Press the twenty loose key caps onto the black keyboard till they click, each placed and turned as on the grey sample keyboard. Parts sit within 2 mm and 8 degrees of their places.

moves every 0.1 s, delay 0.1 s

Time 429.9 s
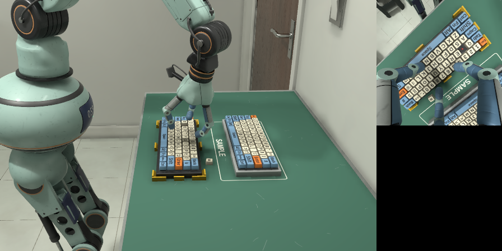C526 R496618487473594519588517545065t500460643i535520643m465520643e458502511

R512505475503461515500
R509508482501470512500
R505507491500483507500
R502503497
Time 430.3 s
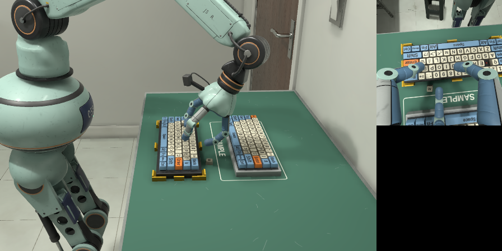C526 R501618475446584501543526586065t500459643i535520643m464520643e469521509

R500500500499499500500
hold
R500501500
R499504499
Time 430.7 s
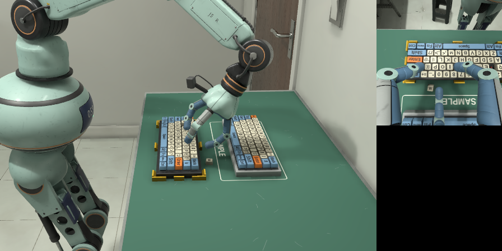C526 R501619474444583498538528588065t500459643i535520643m464520643e470523510

R497507498
R498511498
R499514499
R500514500
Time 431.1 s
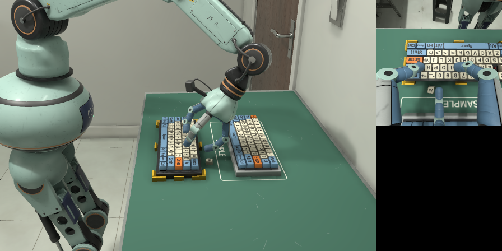C526 R501622473444583498538528588065t500459643i535520643m464520643e470524509

R500510499
R500506496
R500503492
R501501488
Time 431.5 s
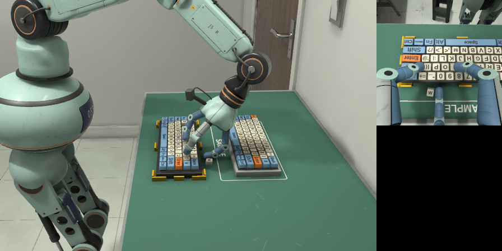C526 R501626473444583498538528588065t500459643i535520643m464520643e471527508

R501500484
R501500480
R501500476
R501500471
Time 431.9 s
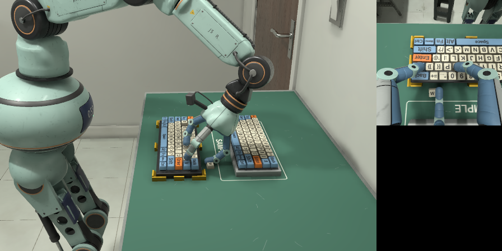C526 R501627466444583498538528588065t500459643i535520643m464520643e471531505

R502500469
R501500470
R501501472
R500501477
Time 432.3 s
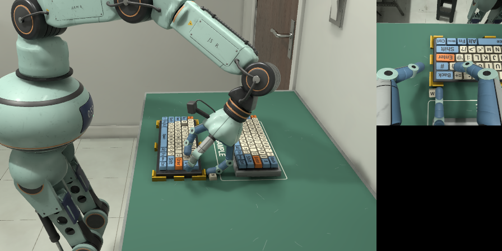C526 R502626453444583498538528588065t500459643i535520643m464520643e470541498

R501500483
R501499491
hold
R500496502
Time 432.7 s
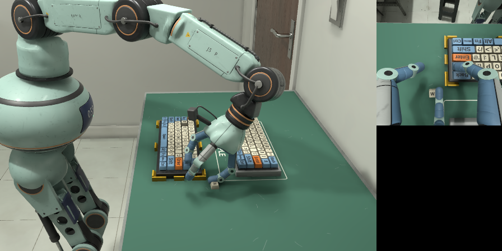C526 R502626445444583498538528588065t500459643i535520643m464520643e469549494

R500492504
R500485505
R500480505
R499485503
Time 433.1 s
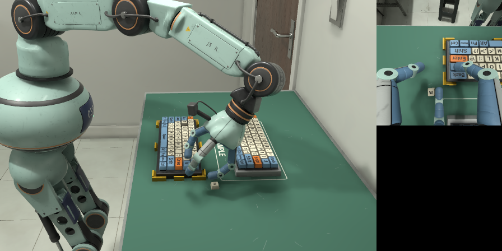C526 R502623446444583498538528588065t500459643i535520643m464520643e469545495

hold
hold
hold
R501499499500510498500t500506495i491494489m510494489
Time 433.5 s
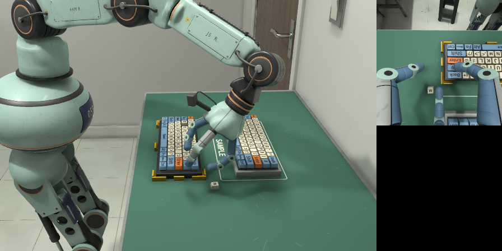C526 R502619447444583498538528588065t500459643i535520643m464520643e469541496

R502497497499521496500t500511490
R502499495499532494500t500512490i491495491m509495491
R502501495498540492500i498499497m502499497
R502502495497545492500t500503498i497498499m503498499
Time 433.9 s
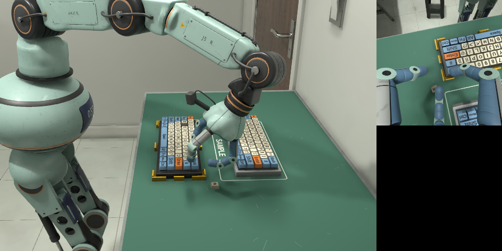C526 R503618446450586512563526573044t500470635i526515633m474515633e466547491

R502501496495547493500t500502499m503499500
R503502496494549493500t500494504i496498499m504498499
R502502496493550494500t500495502i499500500m501500500
R502503496492549496500t500502499
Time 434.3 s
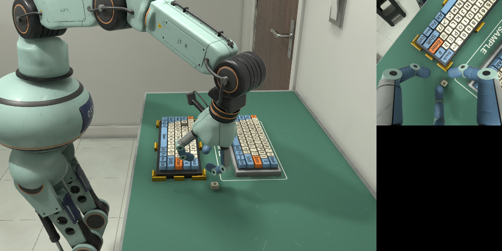C526 R504620445477592531597520512037t500472633i523513632m478513632e459538484

R503503497491548498500
R503504498490549500500
R503504498491548502500
R503504497492546503500
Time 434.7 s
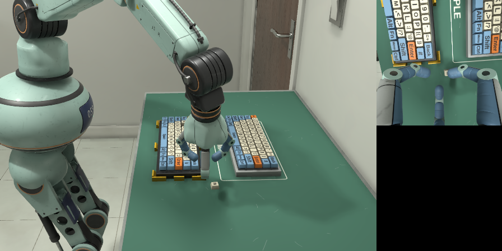C526 R506622444503597525579513440036t500473633i522513632m478513632e453521486

R503504498492545504500
R504504498493543505500
R504504499495540506500
R504505498496538506500
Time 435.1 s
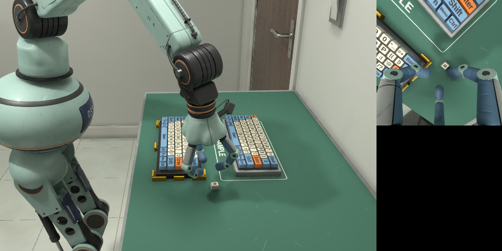C526 R508623442509599509523506403036t500474633i522513632m478513632e452514490

R504506498497536506500
R503506498498531506500
R502505499499525505500
R501503500499514503500
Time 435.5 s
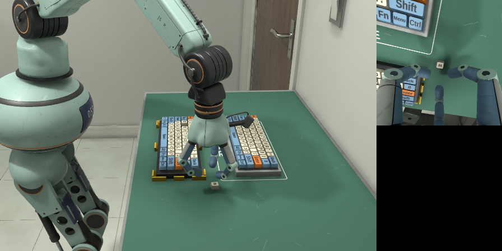C526 R509626441503600501470501405036t500474633i522513632m478513632e455516492

hold
R500500500
hold
R500502500t500506500i495497500m504497500
R500512501t500501500i499499500m501499500
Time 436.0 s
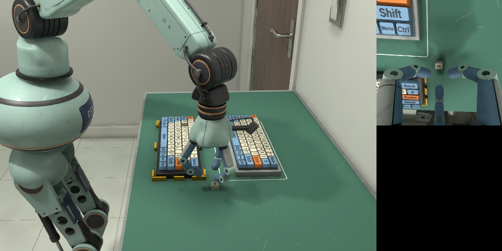C526 R509627441500600500458500409036t500474633i522513632m478513632e456517492

R501522501500501500500i499499500m501499500
R501520501t500503500i496498500m504498500
R500512500
Ri496498500
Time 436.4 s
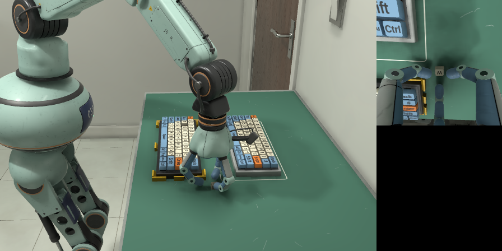C526 R510634442500600500458500409031t500476633i520511632m480512632e458521491

R500501500t500504500i496497500m504498500
Rt500504500i497498500
Rt500504500
Rt500499499i499499499
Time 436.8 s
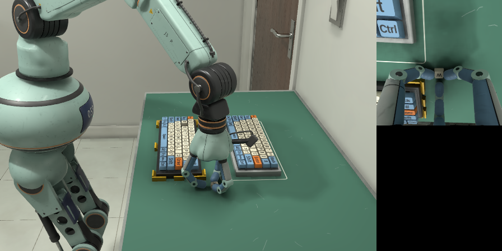C526 R510635442500600500458500409020t500481633i515509633m485509632e458522491

hold
R500499500500499500500t500501499i497497499m501499500
R499493502500497500500
R499486505500493500500
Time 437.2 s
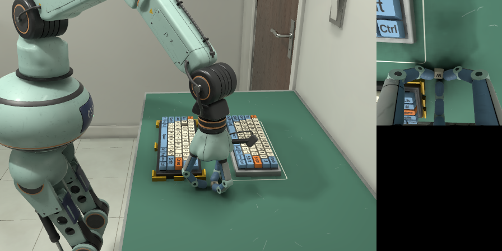C526 R510635442500600500458500409019t500481632i514509632m486508632e458522491

R497483514500482500500
R495483523500471500500
R494485530500461500500i499498498
R493488535500454500500
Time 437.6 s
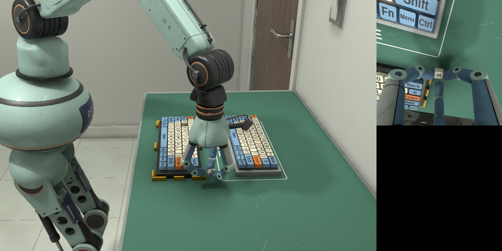C526 R508628447500600499483500401018t500481633i514509633m487508632e456514495

R492491537500451501500
R493493536500452501500
R493495536501452500500
R493496537501451500500
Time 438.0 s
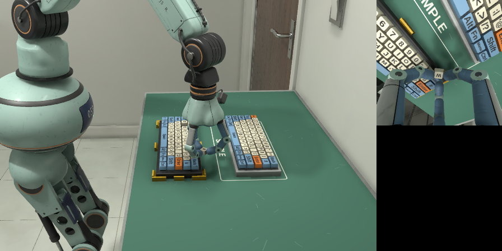C526 R505624463500600499553499415018t500481633i514509633m487508632e455503504

R492497537500451500500
R492497536500452501500
R492498536500452501500
R493499536501452500500
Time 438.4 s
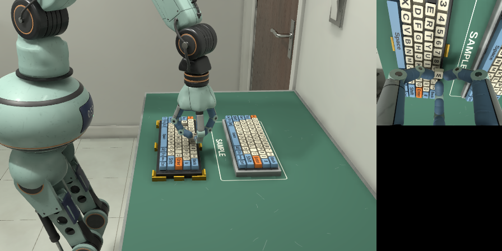C526 R502622480500600499596500474018t500481633i514509633m487508632e453495513

R493500536501452500500
R492502536500451500500
R493503537500451500500
R493504536500452500500
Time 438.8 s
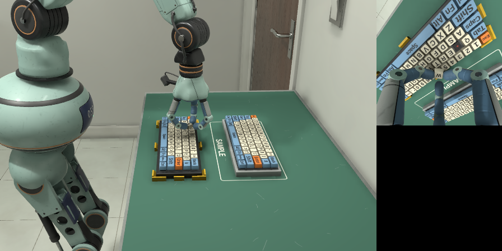C526 R499622496500600499589500545018t500481633i514509633m487508632e451491521

R494506529500460500500
R495508523501469501500
R497505512501484501500
R499502504500495500500
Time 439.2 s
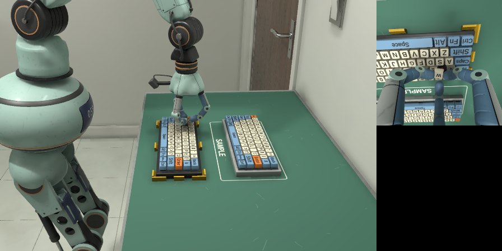C526 R496625509500600500547500588018t500481633i514509633m487508632e452489527

hold
hold
R501502500500496500500
R502503501500492500500
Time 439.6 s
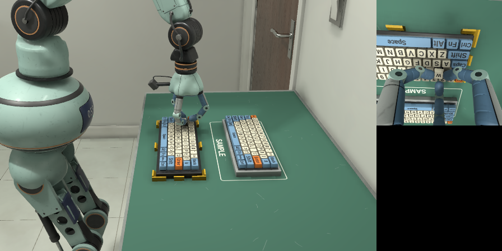C526 R496625510500600500543500590018t500481633i514509633m487508632e452489528

R502505501500494500500
R501506500
R500504500
R500502500
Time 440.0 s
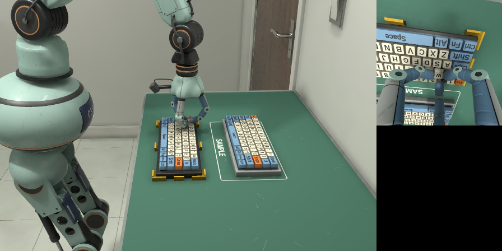C526 R496627510500600500535500594018t500481633i514509633m487508632e454491527

hold
hold
Rt500501499i499498500
Ri500499500
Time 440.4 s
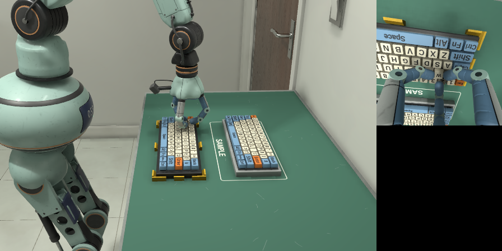C526 R496628510500600499535500594018t500481633i514509633m487508632e454491527

Rt500499500i501501500m499501500
Rt500497500i502501500m498501500
hold
Ri502501500
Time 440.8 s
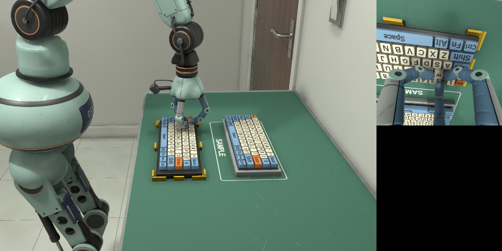C526 R496628510500600500535500594020t500480632i515509632m485508632e454491527

R500500500
R500498500
R500496500
Rt500501500i501500500m498501500
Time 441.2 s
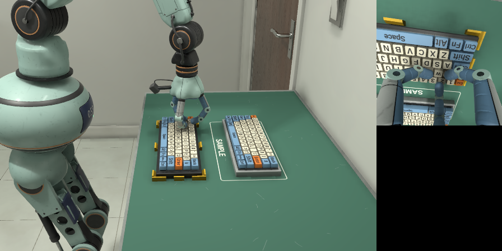C526 R496627510500600500535500594023t500478633i516510632m485509632e454491527

hold
hold
R499500500t500506500i496497500m504498500
R498500499
R497500498t500505500
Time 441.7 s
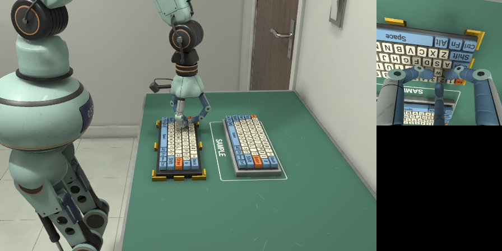C526 R496627510500600500535500594022t500481633i516510632m484509632e453490527

R497500498t500504500i496497500m504498500
R497500499t500504500i496498500m504498500
R497500499t500504500i496498500m504498500
Rt500504500i496498500m504497500
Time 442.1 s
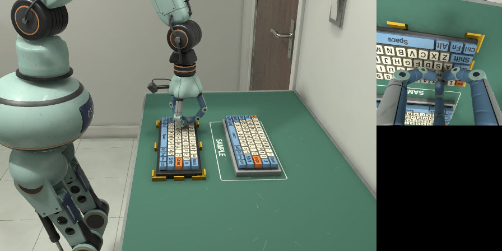C526 R495627510500600500535500593010t500487633i511506633m489507632e453490527

R499500499t500504500i496498500m504497500
R499502500t500505500i496497500m504497500
R499504500t500505500i496497500m504498500
R500508500t500501499i498499498m502499498
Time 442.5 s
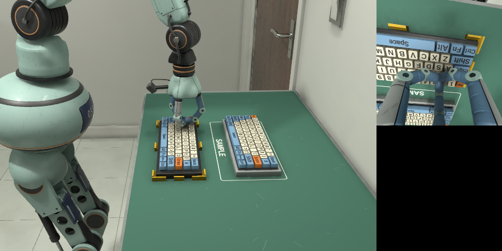C526 R494627509500600500535500594001t500492633i507504633m493504633e453490527

R500510500t500504497i495497496m506497496
R500510500t500506496i491495494m509495494
Rt500508496i489494493m511494493
hold
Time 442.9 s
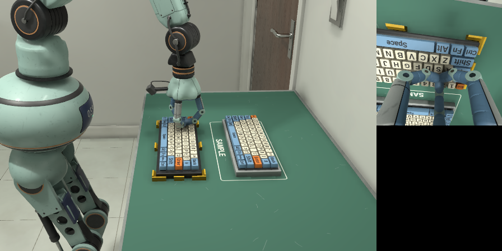C526 R494628509501600499535500594000t500492632i507504632m493504632e454491526

hold
R500498500t500506497i491495495m509495495
R499487499t500498503i499499502m501499502
R496475496t500479511i517509510m483509510
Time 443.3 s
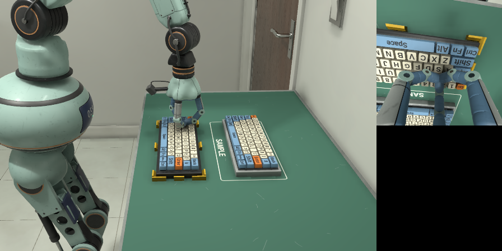C526 R494628509500600500535500594000t500494632i506504632m494504632e453490527

R491469493t500470513i530517513m471517513
R486466489t500470509i529517510m472517510
R483465487
R484468488
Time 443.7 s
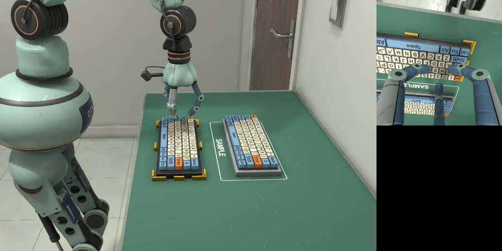C526 R491615506500600499535500593052t500466645i530517644m471517645e444482528

R488476490t500498499
R493488494t500498500
R498497498m499500500
hold
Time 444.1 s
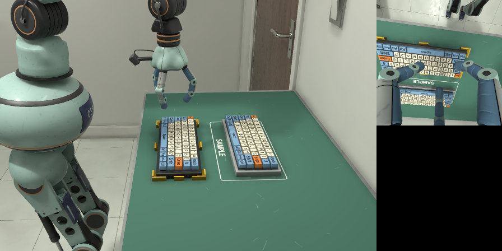C526 R485605502500600500536500593069t500458645i537521645m463521645e434476529

hold
hold
hold
hold
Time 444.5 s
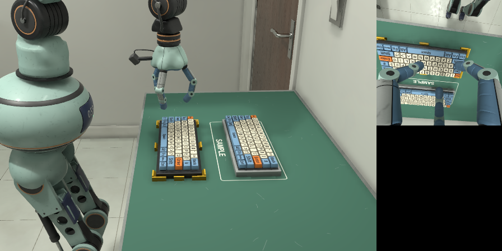C526 R485605502500600499536501593070t500457646i537522645m463521645e434476529

hold
hold
hold
hold
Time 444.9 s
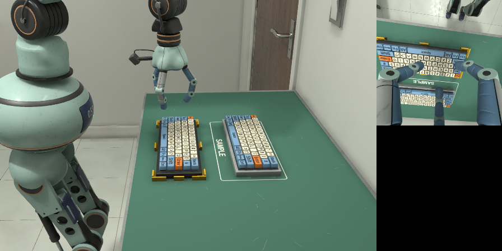C526 R485605502500600499536501593070t500457646i537522645m463521645e434476529

hold
hold
hold
hold
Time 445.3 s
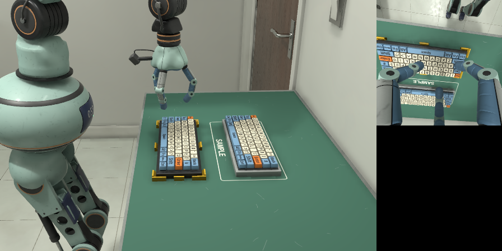C526 R485605502500600499536501593070t500457646i537522645m463521645e434476529

done
